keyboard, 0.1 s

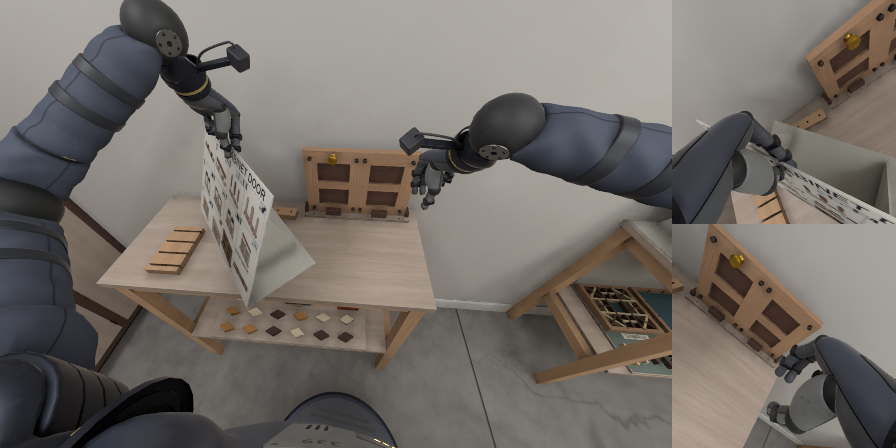R 185 314 374, 0 100 1, -1 -1 100, 32, tips 15 24 124, 24 70 125, 6 70 126, -10 40 66, -22 39 60. L -227 261 455, -2 97 -23, -6 -24 -97, 0, tips 3 -46 121, 21 -44 123, 7 -56 127, -10 -43 56, -22 -42 51. Base. Head 12 47. Camera 615, 0 73 68, 100 0 0

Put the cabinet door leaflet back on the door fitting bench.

L> f1 w1 q3
